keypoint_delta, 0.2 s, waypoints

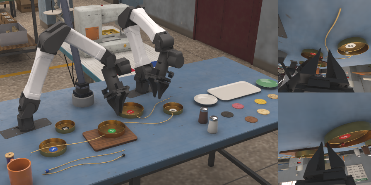R -79 764 1417, 36 79 -49, 80 1 60, 13. L 93 737 1528, -31 88 -37, 78 0 -63, 24. Camera 782, 1 43 90, 100 -1 0

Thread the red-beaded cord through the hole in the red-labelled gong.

R499498499489500493507501507 L500500500500500500500500500
